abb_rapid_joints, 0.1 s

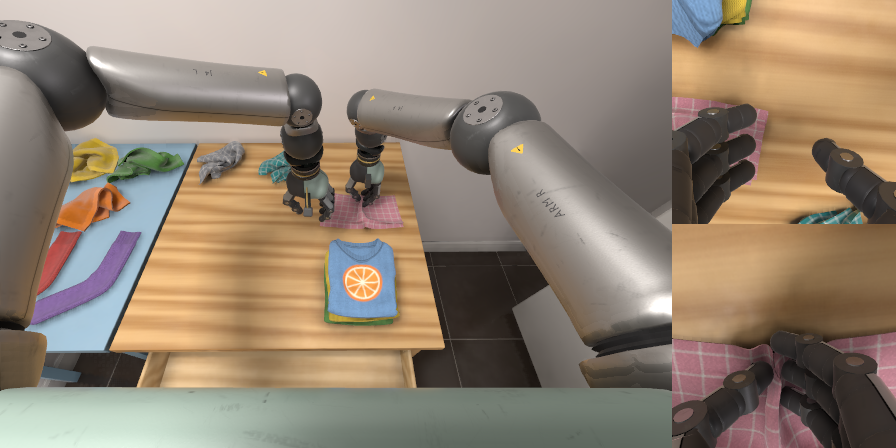R joints 91 -2 -129 43 -61 28 -127, 671 -83 820, 0 -1 -100, -2 -100 1, 4, tips 0 -17 145, 23 0 147, 0 5 147, -23 1 147. L joints 102 16 -113 92 -69 6 76, 559 64 901, 8 1 -100, 0 100 1, 40, tips 0 30 145, 23 -28 147, 0 -28 147, -23 -28 147. Torso joints 728. Base. Head 0 54. Camera 128 0 1445, 58 0 -82, 0 -100 0
T_ROB_R: MoveAbsJ [90.8,-2.2,-129.4,43.2,-61.5,27.8,-126.8], vmax, fine, tool0;
T_ROB_R: g_MoveTo 4.4;
T_ROB_R: Set_thumb [0.0,-16.8,145.3];
T_ROB_R: Set_index [23.0,0.4,146.9];
T_ROB_R: Set_middle [0.0,5.4,147.3];
T_ROB_R: Set_ring [-23.0,1.3,147.3];
T_ROB_L: MoveAbsJ [101.7,15.7,-112.9,91.6,-69.2,5.7,75.7], vmax, fine, tool0;
T_ROB_L: g_MoveTo 39.8;
T_ROB_L: Set_thumb [0.0,29.6,145.1];
T_ROB_L: Set_index [23.0,-27.9,146.9];
T_ROB_L: Set_middle [0.0,-27.9,146.5];
T_ROB_L: Set_ring [-23.0,-28.0,146.7];
Set_torso [728.3];
Set_base [0.0,0.0,0.0];
Set_head [0.1,54.4];

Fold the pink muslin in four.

T_ROB_R: MoveAbsJ [90.4,-2.5,-129.5,42.9,-61.3,27.9,-126.8], vmax, fine, tool0;
T_ROB_R: g_MoveTo 0.0;
T_ROB_R: Set_thumb [0.0,-4.3,140.3];
T_ROB_R: Set_index [23.0,-6.1,143.9];
T_ROB_R: Set_middle [0.0,-1.1,143.8];
T_ROB_R: Set_ring [-23.0,-6.2,143.8];
T_ROB_L: MoveAbsJ [101.7,15.7,-112.9,91.5,-69.2,5.7,75.7], vmax, fine, tool0;
T_ROB_L: g_MoveTo 39.9;
T_ROB_L: Set_thumb [0.0,29.3,145.0];
T_ROB_L: Set_index [23.0,-27.5,146.9];
T_ROB_L: Set_middle [0.0,-27.6,146.5];
T_ROB_L: Set_ring [-23.0,-27.6,146.6];
Set_base [0.1,0.0,0.0];
